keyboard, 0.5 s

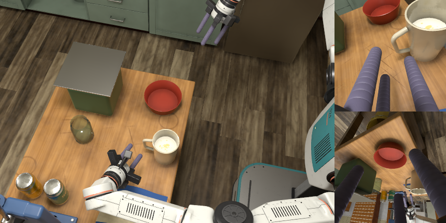R 189 988 911, -39 88 -27, 91 41 3, 80. L -85 1117 474, 34 51 79, 92 1 -40, 42. Camera 1241, 3 86 50, 100 -4 0

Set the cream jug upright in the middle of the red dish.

R> r1 s2 L> d3 r1 s1
